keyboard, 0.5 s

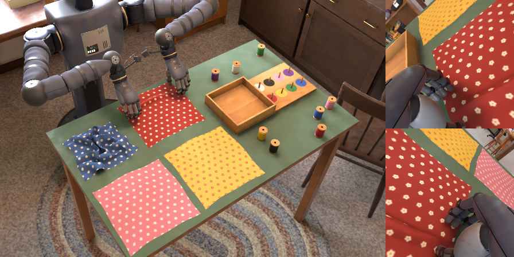R -187 1284 1210, 1 100 -1, 59 -1 -81, 40, tips 15 19 124, 21 74 125, 4 74 125, -13 74 122, -28 76 109. L -21 1284 1348, 0 100 -1, -59 1 81, 52, tips 15 -13 125, 21 -81 126, 4 -80 126, -13 -78 122, -27 -79 110. Base. Camera 1310, 3 75 66, 100 -4 0

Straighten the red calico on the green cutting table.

R> d11 r6 s21 z16 thumb 0 -1 0 index 0 2 0 middle 0 2 0 ring 0 4 0 little 0 3 0 L> d20 r5 s22 l1 z3 index 0 1 0 little -1 -2 0
